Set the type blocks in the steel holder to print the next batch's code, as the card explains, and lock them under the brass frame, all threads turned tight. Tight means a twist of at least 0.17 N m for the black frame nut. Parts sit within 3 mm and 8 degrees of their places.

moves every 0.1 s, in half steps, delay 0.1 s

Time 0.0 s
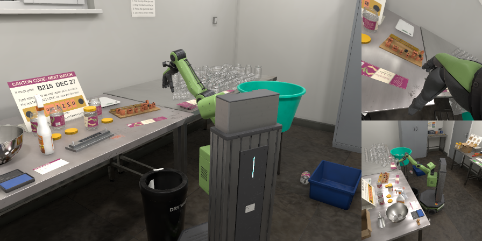C519 R482602682500600500455500589096t515488623i521606624m504606625r487607622e534605629

hold
Rm500498500
Ri498500500m500481499r500489501
Ri496500500m500456485r500458494
Ri495500500m502445462r502437467
Rm502459456r503450448
Ri498500500m502483469r502478458
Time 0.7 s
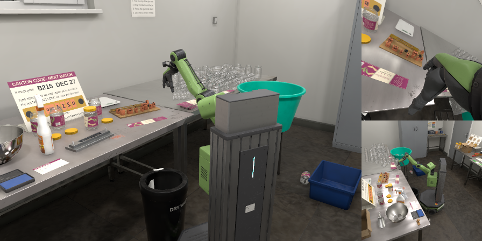C519 R482602682500600500455500589076t515488623i517605624m505552599r488550602e534605629

Rr501496480
Rm500499494r500499493
Rm500500496r500500495
R500498500r500501496
R500492500e500492500
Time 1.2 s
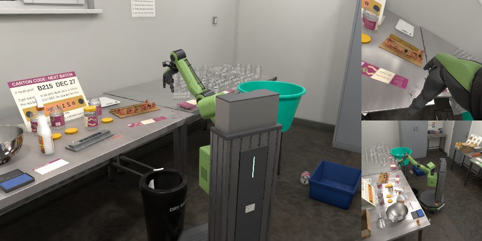C519 R482602682500600500455500589072t515488623i515605624m506543575r490539567e534605629

R500482500e500482500
R500472500e500472500
R500464500e500464500
R500456500e502456498
R498450500e501450496
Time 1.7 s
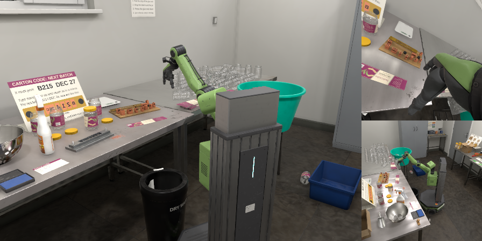C519 R482595682500600500455500589072t515488623i515605624m506544575r490540566e534600629

R498442500e505446491
R498446500e503448494
R498450502e502452498
R498454502e500456500
R498452502e502454500
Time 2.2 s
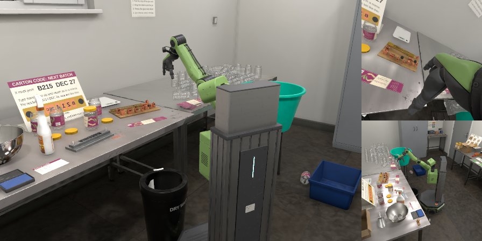C519 R482582682500600501455499589072t515488623i515605624m506544575r490540566e535586628

R498450500e502454498
R498450500e500454498
R498452502e500454500
R498452502e500454500
R498452502e500454500
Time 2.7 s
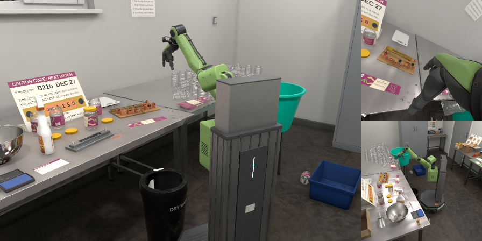C519 R482569682500600501455499589072t515488623i515605624m506544575r490540566e535573628

R498452500e500456500
R498452500e500456500
R498454502e500456500
R498452502e502454498
R498452502e500454500
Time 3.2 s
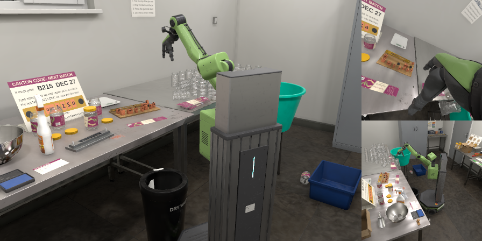C519 R482557682500600501455499589072t515488623i515605624m506544575r490540566e535561628

R498452500e500454500
R498454500e500456500
R498452500e500454500
R498450502e502454498
R498452502e502454500
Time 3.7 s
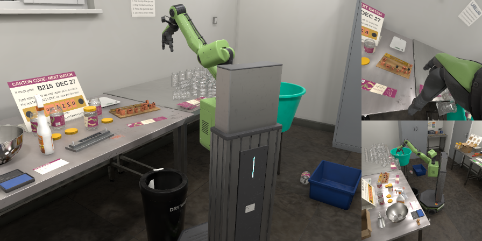C519 R482544682500600501455499589072t515488623i515605624m506544575r490540566e535549628

R500456500e500456502
R500460500e497462504
R498468502e497470506
R498478500e499480504
R500490500e500490500
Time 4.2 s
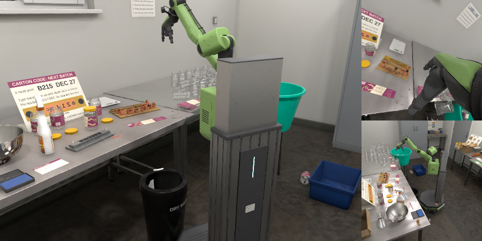C519 R482534682500600500455500589072t515488623i515606624m506544575r490540566e534538629

hold
hold
B499500498
B498500491
B495500481
B492500470
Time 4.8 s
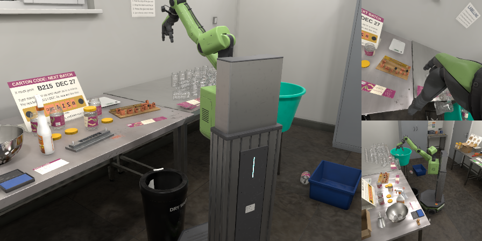C519 R483533683500600500456500590072t515488623i515606624m506544575r490540566e535536629

R504498499 B489500459
B487501450
R504498499 B485501442
B483501435
B482501429
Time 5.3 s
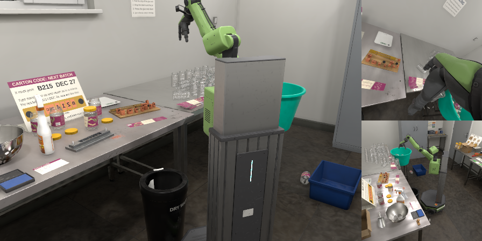C519 R508533687500600500470500595072t515488623i515606624m506544575r490540566e550536625

B481501424
B480502422
R500500500 B479502420
B478502420
B479502422
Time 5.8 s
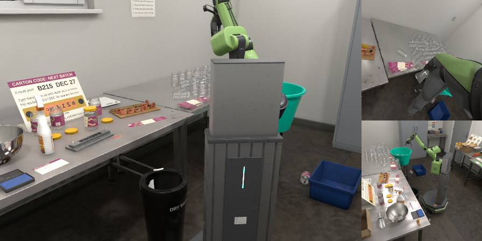C519 R551533684500600500498500600072t515488623i515606624m506544575r490540566e575536613

B480502424
B481501429
B483501435
B485501440
B487501448
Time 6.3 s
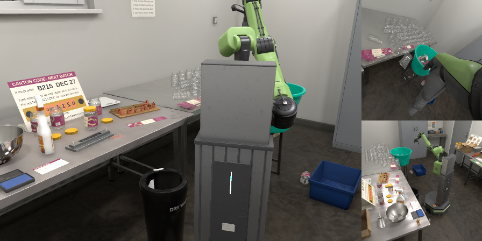C519 R591533669500600500526500597072t515488623i515606624m506544575r490540566e594537595

R498500502 B489501458
B491501468
B494501478
R498500500 B497500489
R496500502 B502500497
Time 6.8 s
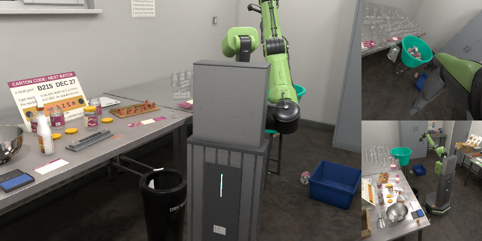C519 R610533657500600500540500592072t515488623i515606624m506544575r490540566e602536583

B510500500
B520500500
B530500499
B539500498
B547500498
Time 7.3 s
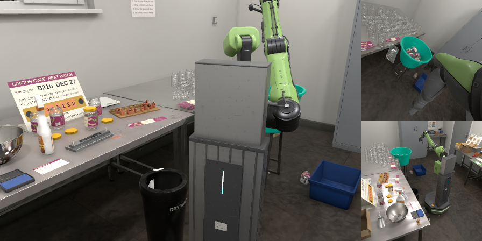C519 R612533663500600500540500592072t515488623i515605624m506544575r490540566e605536589

B553500499
B559500500
B564500500
B567500500
B569500500
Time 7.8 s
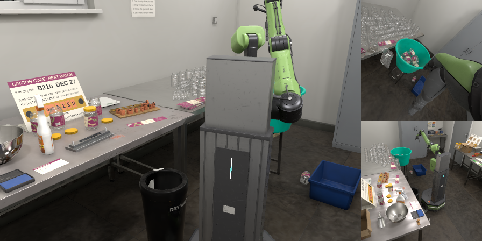C519 R624533690500600500540500592072t515488623i515605624m506544575r490540566e617536616

B570500501
B568500501
B565500501
R500500498 B561500501
B556500501
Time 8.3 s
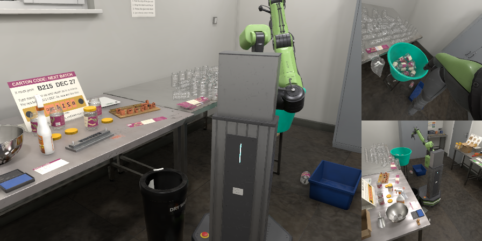C519 R639533725500600500540500592072t515488623i515606624m506544575r490540566e631536650

B549500501
B541500501
B533500500
B524500500
B513500500
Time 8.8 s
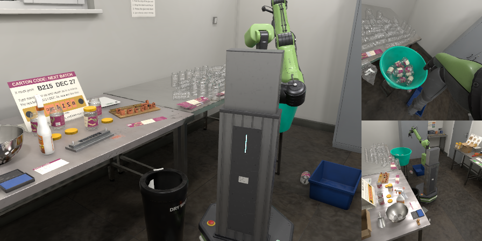C519 R648534748500600500539500592072t515488623i515606624m506544575r490540566e641536673

B506500502
B507500509
B516501521
R499504508 B526501533
B536502542
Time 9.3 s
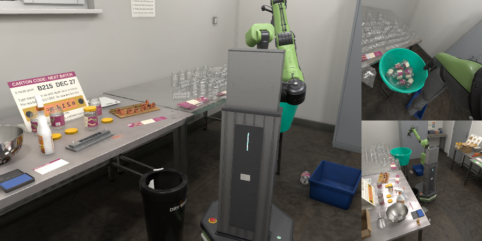C519 R647532754500600500537500593072t515488623i515606624m506544575r490540566e642536680

R499502504 B545502552
B552503560
B557504567
R497502504 B561504573
B564504575
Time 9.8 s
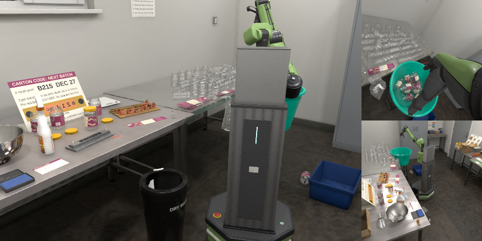C519 R624533786500600500517500599072t515488623i515606624m506544575r490540566e634536712

B566505578
B566505579
B564505576
B561504571
B556504565
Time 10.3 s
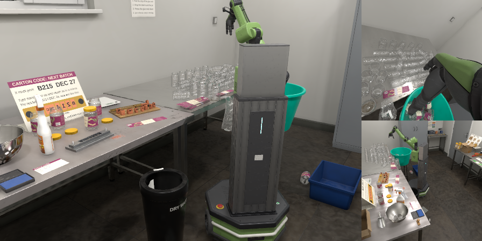C519 R581534822500600500488500599072t515488623i515606624m506544575r490540566e612536753

B550503558
B542503549
R501498496 B533502539
B524501527
R505496495 B514501515
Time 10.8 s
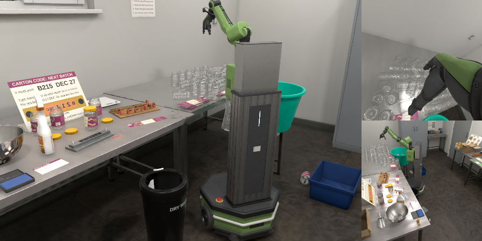C519 R545534839500600500467500595072t515488623i515606624m506544575r490540566e590536778

R506496499 B505501507
B500501506
B499501512
B500501520
R496502501 B500501527
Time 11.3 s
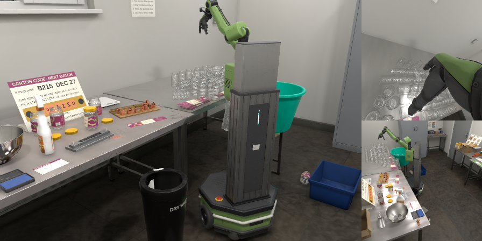C519 R540533840500600500464500593072t515488623i515606624m506544575r490540566e586536781

B500501532
B500501537
B500501543
B499501548
B499501553
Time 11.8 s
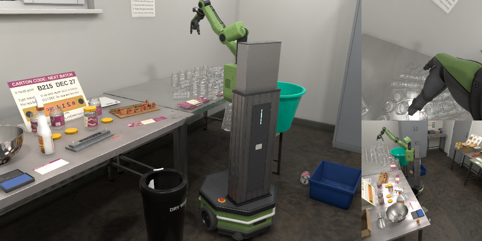C519 R523533832500600500453500588072t515488623i515606624m506544575r490540566e576536780

R500500498 B500501558
R498500498 B500501563
B499501567
B499501570
B499501575
